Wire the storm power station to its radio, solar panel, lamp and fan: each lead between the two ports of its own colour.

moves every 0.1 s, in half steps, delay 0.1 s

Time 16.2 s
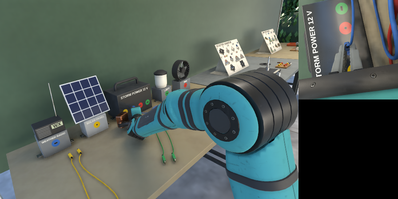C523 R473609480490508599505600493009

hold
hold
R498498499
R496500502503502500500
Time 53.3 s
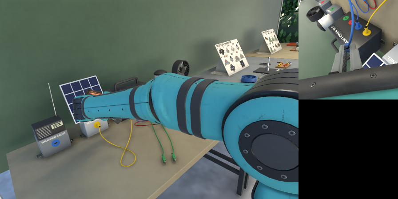C523 R457581438529537588459588477009

R403498401505474477500
R403500402506474477500
R404506402508472478500
R404514404508472477500
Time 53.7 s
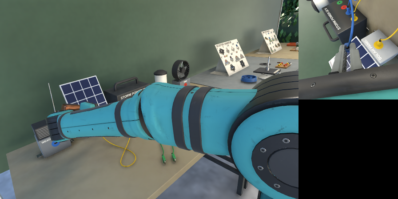C523 R440582421520531593476594474009

R406524404509470477500
R406536407510470476500
R411552413510470477500
R417568419511470477500
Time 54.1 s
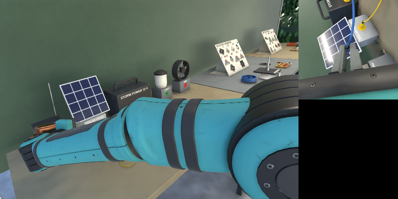C523 R423587404507523597494597477009

R428580429513472480500
R436588439511474482500
R456590462507482487500
R473582487504490493500
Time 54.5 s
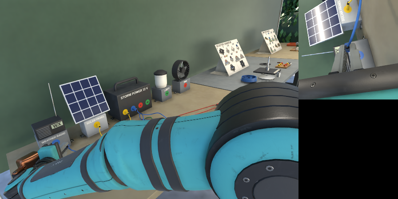C523 R410601392493516598510598484009

R474558516
R465532536
R456510552
R452500556502500501500
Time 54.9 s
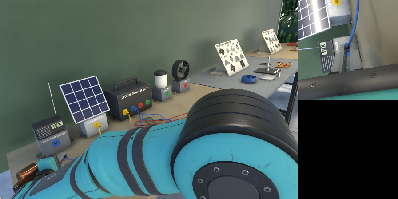C523 R404611395491516598512598485009

R454494555506498505500
R458490551511498509500
R464490543512498510500
R468488536512500510500
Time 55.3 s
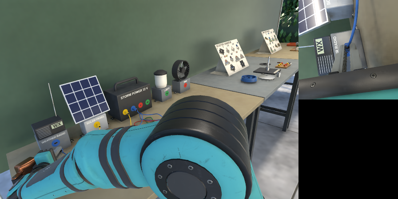C523 R396610404490512599509599489009

R481492523
R491494511
R500496503
hold
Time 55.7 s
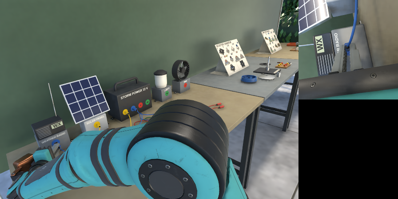C523 R392609408490507599505600493009

hold
hold
hold
R504498501
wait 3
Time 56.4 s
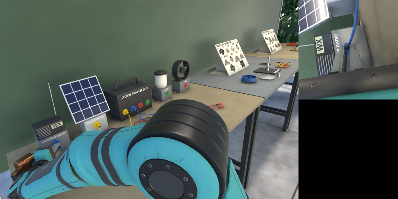C523 R392609408490507599505600493009

R500498500
R497498503
R495498506
R492498509
R492496509
R492496509
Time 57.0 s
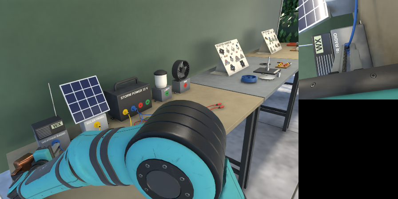C523 R391610409490507599505600493009

R494496511502500501500
R494498511
R494498511502498501500
R493498512
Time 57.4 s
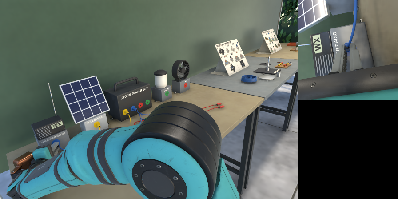C523 R390610411490507599505600494009

R490498515500498503500
R489498517
R489498517502498501500
R489498519502496501500
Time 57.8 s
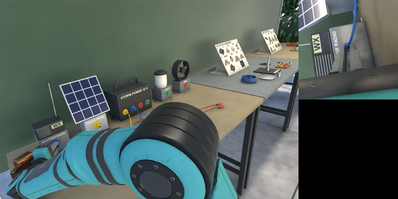C523 R389610412490507599504600494009

R490498517
hold
hold
R498498506502498501500
R504498498502500501500
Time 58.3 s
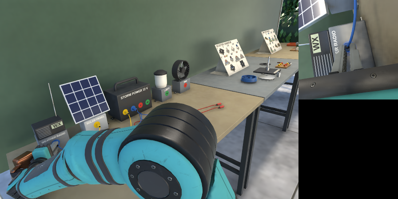C523 R389610412490507599504600494009

R505498496
hold
hold
R503498499501502498513
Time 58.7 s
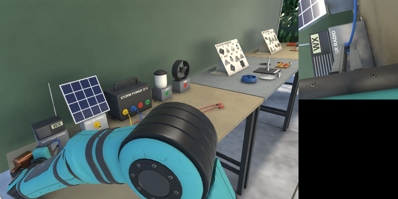C523 R389610412490506599504600494009

hold
R502498501
hold
R502498501
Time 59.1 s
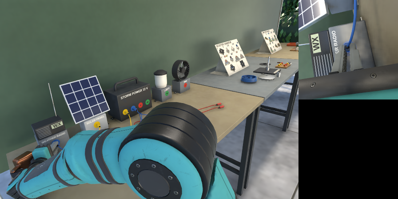C523 R389610412490507599504600494009

hold
R500498500502500501500
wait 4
R493494481
R490486462500500500506
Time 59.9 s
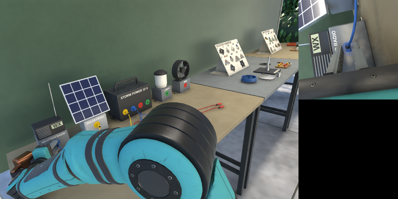C523 R389610412490506599504600494022

R492460444499500502500
R508432440495500504500
R535410453485498509500
R561404472473498513500
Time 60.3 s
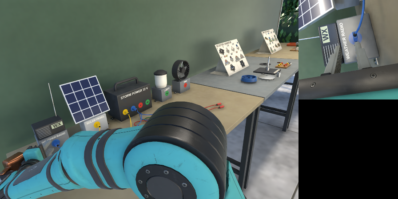C523 R388603403490508599503600492028

R582410490465496517500
R594422497462496518500
R600438497460496519500
R607454496457496521500
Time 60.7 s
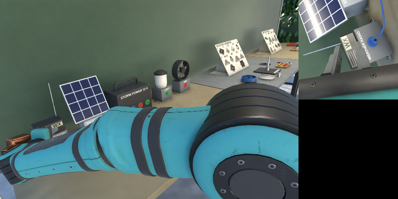C523 R402588401486526595494596472028

R613470496458496521500
R617480495458494520500
R618490494458494520500
R620496493458496520500
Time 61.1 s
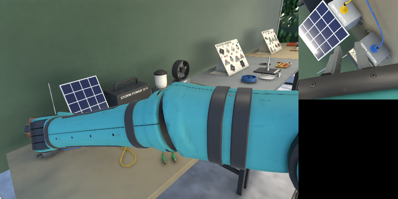C523 R421583400479547585484585449028

R621500492458496520500
R621502491460496520500
R618500492460496520500
R614502493462496519500
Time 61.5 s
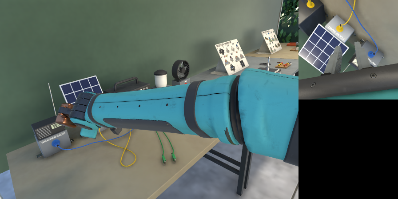C523 R443584399470564571476567430028

R612500493462496517500
R614500492462496518500
R615496490462496517500
R611496490462496519500
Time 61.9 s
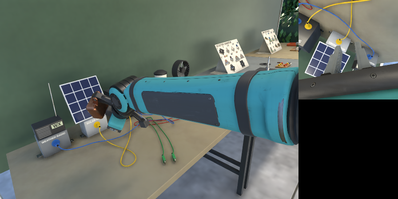C523 R463584398461574554471546416028

R594494489469496515500
R569494492477498512500
R540496495485498507500
R518498498492500503500
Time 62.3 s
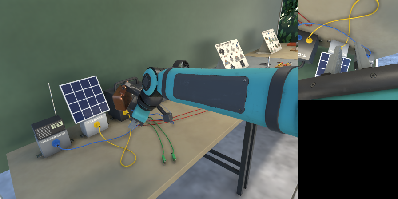C523 R478583397452578540470528409028

R506500498
hold
R501498497
hold
R506502498499492498500
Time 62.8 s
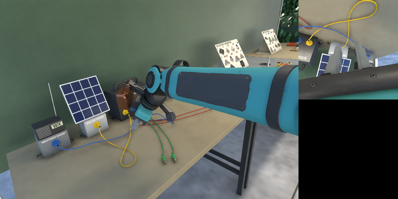C523 R479583397452579538470526408028

R509506497497484499500
R515510495495474497500
R519512495495466497500
R523514494495460495500
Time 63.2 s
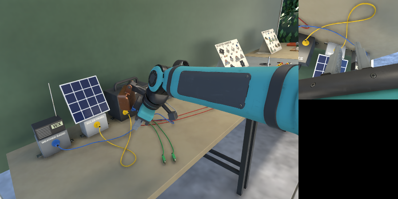C523 R480584397450580533477525406028

R526514495493456495500
R526512495493456493500
R528512495494456492500
R528510493494456492500
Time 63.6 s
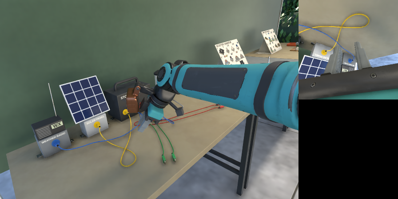C523 R485587396446582517503522402028

R529508493495454493500
R527506494495454493500
R528506494496456493500
R529504495497456491500
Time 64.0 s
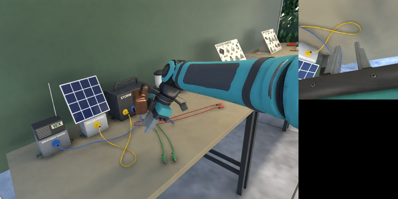C523 R489589395447585500530518406028

R532504495497456490500
R531504495498456490500
R531506494499456490500
R529506495499456490500
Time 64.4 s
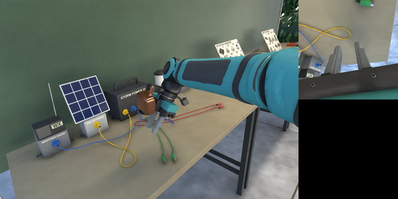C523 R495590395454587485555515418028

R529508495499456492500
R530512497499454492500
R528514497501454490500
R529518497502456490500
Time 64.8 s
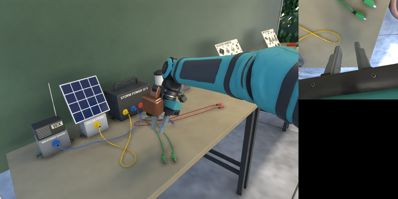C523 R500592394464590474576512435028

R528522497503456490500
R527524497502456492500
R526524497502456492500
R525526497503456492500
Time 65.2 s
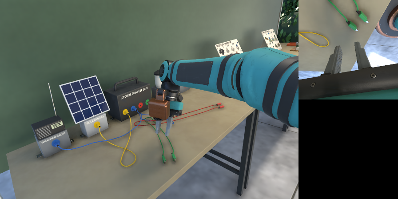C523 R504596394477592467591508459028

R525530499505456492500
R523532499506456492500
R522534499506456492500
R522536501507456493500
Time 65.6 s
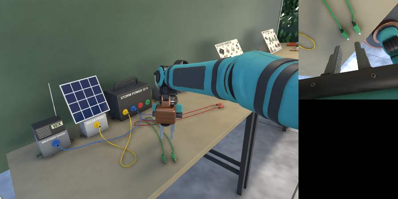C523 R509602395490593465599505485028

R520534500505460494500
R516530500506466496500
R512522499504474496500
R506512499
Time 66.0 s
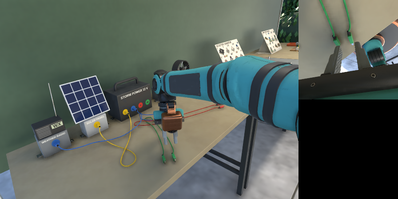C523 R512608395502594467600501509028

hold
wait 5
R501498496
hold
hold
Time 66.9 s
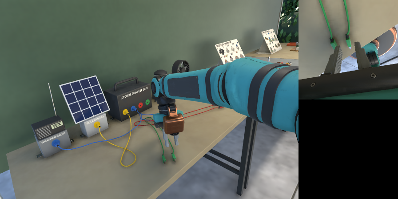C523 R513610395505595469599500516028

R502508488494500499500
R503522480490500498500
R504536474486500498500
R504544472488500498500
R504540476492500499500
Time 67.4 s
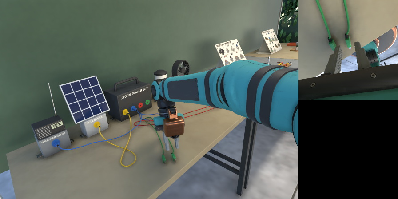C523 R513614393506593464599500516028

R503532480
R502518488
hold
R501500496
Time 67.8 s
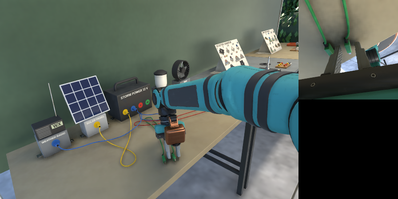C523 R514620389506592461599500516028

R501498496500500500485
hold
hold
hold
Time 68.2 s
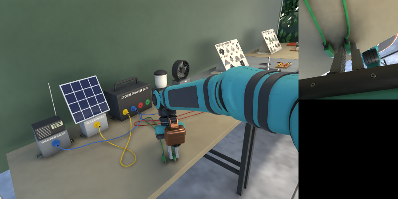C523 R514620389506592461599500516013

hold
R498498498500506500500
R498498498500512500500
R496498497500522500500
R494498497498530500500
